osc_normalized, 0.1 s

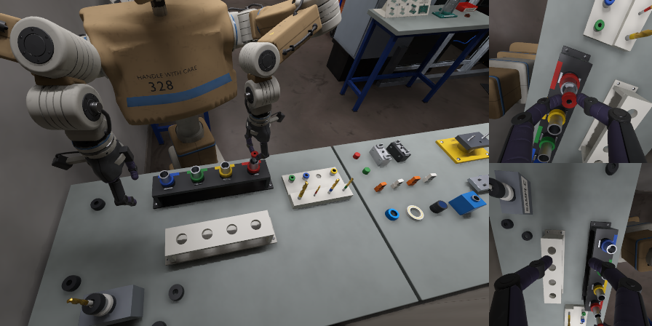R 416 -210 291, 0 0 -100, -97 23 0, 52, tips 0 -35 146, 0 34 146. L 370 141 184, 0 -1 -100, 99 13 0, 17, tips 0 15 145, 0 -18 146. Base. Camera 752 -92 738, -53 27 -81, 43 90 2

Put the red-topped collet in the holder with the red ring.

[0.000, 0.000, 0.000, 0.000, 0.000, 0.000, 0.17, 0.000, 0.000, 0.000, 0.000, 0.000, 0.000, -0.002, 0.000, -0.037, 0.000, 0.000, 0.000, 0.97, 0.000, 0.000, 0.000, 0.000, 0.000, 0.000, 0.000, 0.000, 0.000]
